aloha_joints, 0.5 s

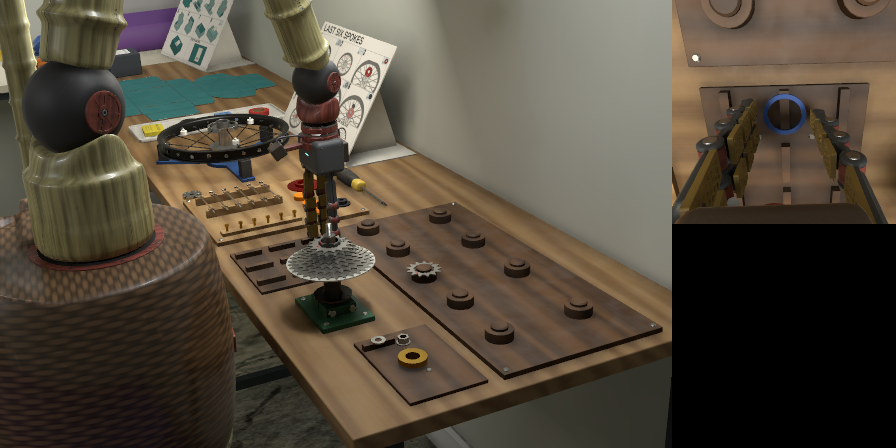R joints -32 17 42 98 1 23 26, 439 261 850, 0 0 -100, 9 -100 0, 50. Torso joints 269. Camera -1 -1190 1487, 28 88 -38, 94 -32 -6
[-0.566, 0.302, 0.727, 1.708, 0.010, 0.404, 0.461, 0.38, 0.269]

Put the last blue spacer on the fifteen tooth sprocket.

[-0.565, 0.329, 0.740, 1.693, 0.011, 0.378, 0.460, 0.38, 0.269]
